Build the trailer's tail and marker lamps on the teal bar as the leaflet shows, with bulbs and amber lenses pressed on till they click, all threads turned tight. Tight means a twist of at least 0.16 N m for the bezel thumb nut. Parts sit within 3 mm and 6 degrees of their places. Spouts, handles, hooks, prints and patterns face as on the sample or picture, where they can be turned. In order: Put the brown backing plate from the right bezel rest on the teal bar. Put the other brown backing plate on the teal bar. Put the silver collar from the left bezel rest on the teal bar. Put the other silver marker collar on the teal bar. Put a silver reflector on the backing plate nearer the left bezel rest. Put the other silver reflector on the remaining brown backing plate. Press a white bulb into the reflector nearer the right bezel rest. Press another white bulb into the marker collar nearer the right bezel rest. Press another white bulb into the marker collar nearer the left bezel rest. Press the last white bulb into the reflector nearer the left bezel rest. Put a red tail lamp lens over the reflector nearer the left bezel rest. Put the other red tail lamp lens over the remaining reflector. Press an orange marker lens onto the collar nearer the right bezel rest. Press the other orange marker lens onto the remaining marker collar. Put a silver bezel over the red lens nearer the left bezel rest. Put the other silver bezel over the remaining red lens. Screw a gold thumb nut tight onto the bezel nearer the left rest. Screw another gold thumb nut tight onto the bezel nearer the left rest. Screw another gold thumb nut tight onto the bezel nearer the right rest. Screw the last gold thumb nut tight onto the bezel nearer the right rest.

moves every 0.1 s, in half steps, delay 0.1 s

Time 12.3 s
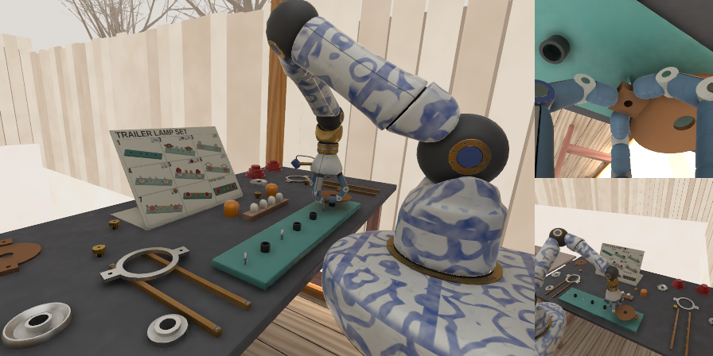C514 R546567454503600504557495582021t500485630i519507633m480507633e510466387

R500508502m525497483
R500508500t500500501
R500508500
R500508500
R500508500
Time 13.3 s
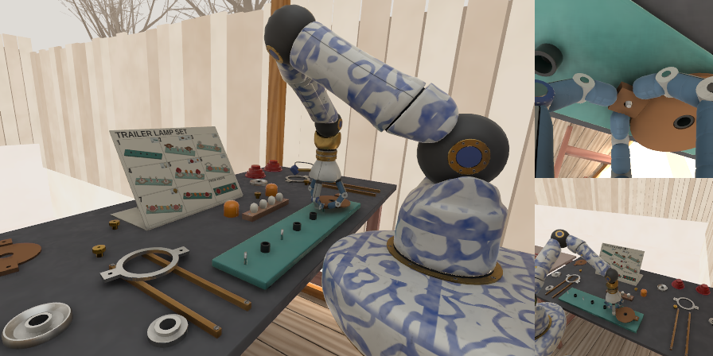C514 R546572454502600503557496582022t500484630i519507633m480507633e510469389

R500510500498500504500t500507494i479492484m521492485
R500510500498500504500
R500510500496500504500
Ri479493485
R500502500
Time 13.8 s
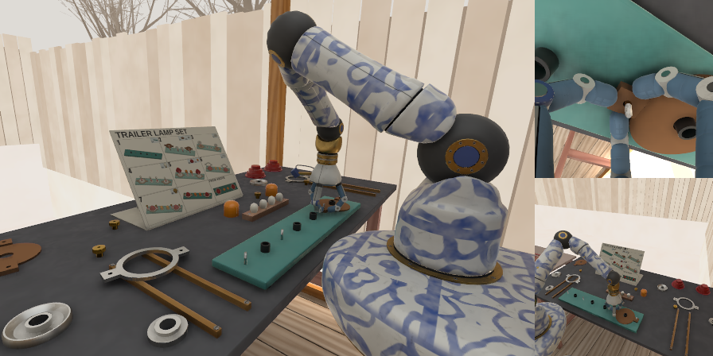C514 R546575454500600501558499582022t500485630i519506632m480506632e511470392

hold
Rm522493486
Rt500505497i484494490m516494490
R500500498t500502499i494498497m506498497
Rt500499500i501500500m499500500
Rt500498500i501501500m499501500
Rt500497500i502501500m498501500
Rt500497500i502501500m498501500
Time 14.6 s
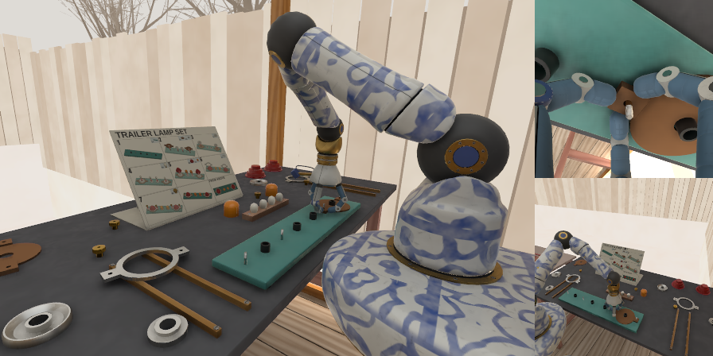C514 R546575454500600501557500582025t500483630i520507633m478507633e511470392

Rt500494501i504503500m496503500
Rt500492502i504505500m497505500
Rt500493502i503505500
Ri501504500m500504500
Rt500498501
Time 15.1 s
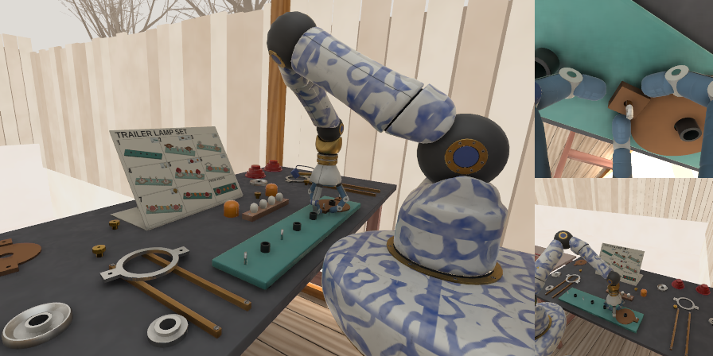C514 R546575454500600501558500582038t500474632i524512633m475513633e511470392

hold
hold
Rt500499500
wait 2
R500496500
R500482500e496488498
R500464500e496472498
R500454500e498458498
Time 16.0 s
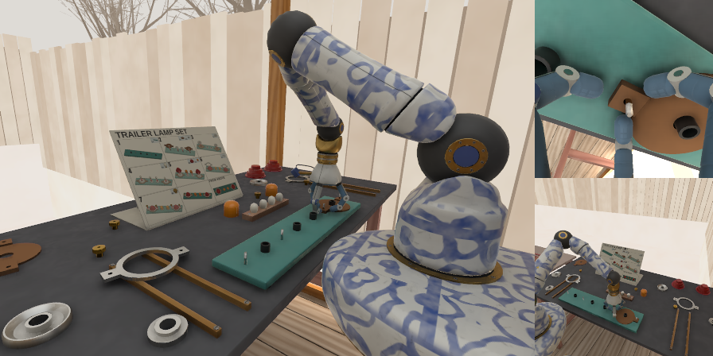C514 R546572454500600501558500582040t500472632i524513633m476514633e511467392

R500450500e500454498
R500452500e500454498
R498464500e500460502
R500480500e497474506
R500494500e498490504
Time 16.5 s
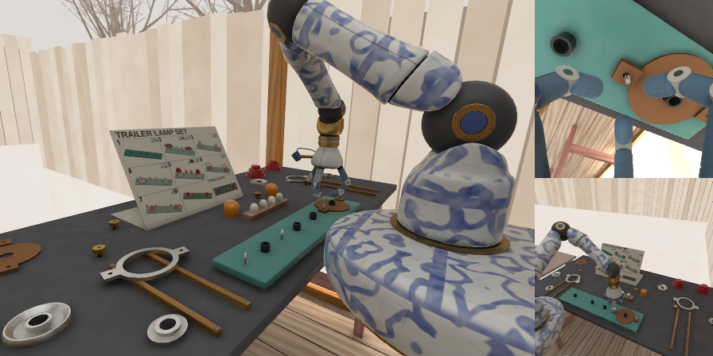C514 R545561454500600501558500582040t500472632i524513633m476514633e511456392

hold
hold
hold
R483492488500494500500t500499500i501501500
R459484472500486500500m499501500
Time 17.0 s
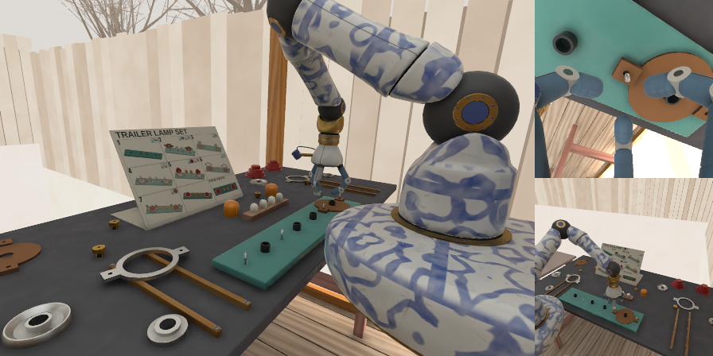C514 R545560453500600501557500582040t500472632i524513633m476514633e510455391

R429478451500474500500
R406480434498464500500e479474411
R393494427498458498500
R394510429498458498500
R417516444498468500500
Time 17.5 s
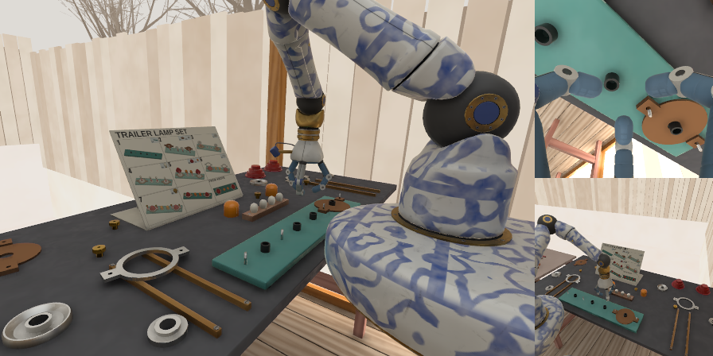C514 R523557439501600501531499595042t500471632i525514633m475515633e505450370

R445514462500480502500
R472508481e494504481
hold
R500500500
hold
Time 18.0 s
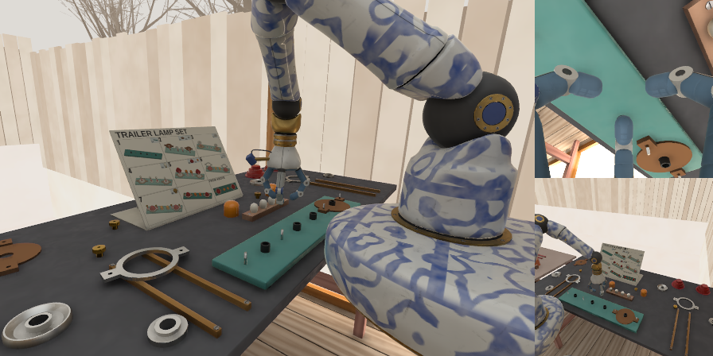C514 R513560432500600500519500598042t500471632i525514633m475515633e504450365

hold
B505502500
B513505500
B522509500
B530513500
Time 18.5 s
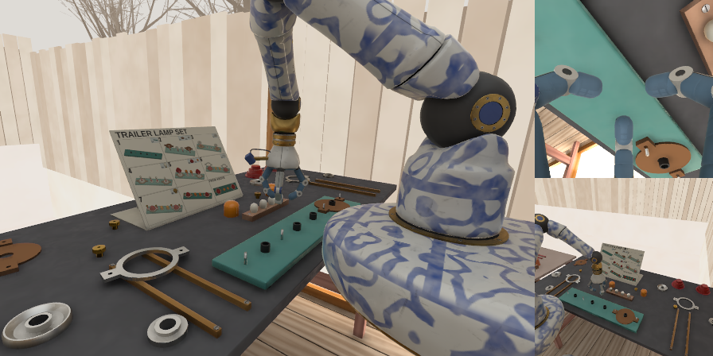C514 R510560432500600500519500598042t500471632i525514633m475515633e499450366

B536515500
B539516500
B539517500
B537516500
B533514500
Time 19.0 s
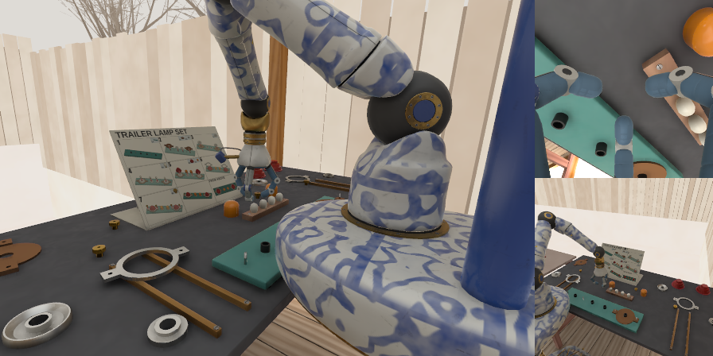C514 R489560436500600500519500598042t500471632i525514633m475515633e478450370

B527511500
B519508500
B509504500
hold
hold
